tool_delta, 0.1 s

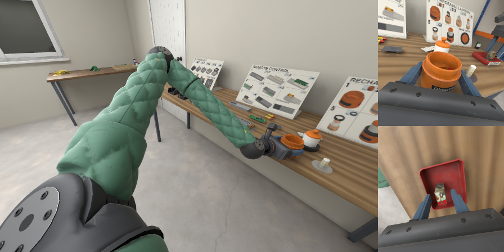R 733 362 235, 0 100 0, 79 0 62, 48. L 438 385 444, 95 17 27, 27 0 -96, 83. Base. Camera 427, 0 54 84, 100 1 0

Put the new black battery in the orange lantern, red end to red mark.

R500500471500500500500 L500500500500500500490
